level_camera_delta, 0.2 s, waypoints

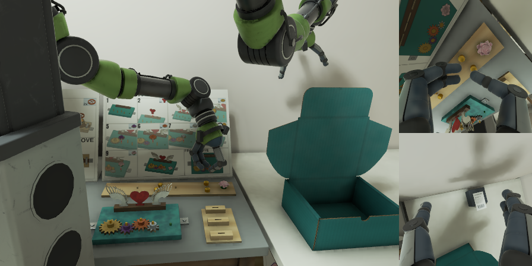R 356 115 1028, 34 81 48, 93 -37 -5, 126, tips 0 -75 146, 12 74 147, -12 74 147. L 36 401 800, 0 100 -1, 66 0 -76, 14, tips 0 16 129, 12 -15 130, -12 -15 131. Base. Camera 463, 1 33 94, 100 -3 0

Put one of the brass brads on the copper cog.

R500500500 L501526509501497500499t500500500i500499500m500500500 B500500500
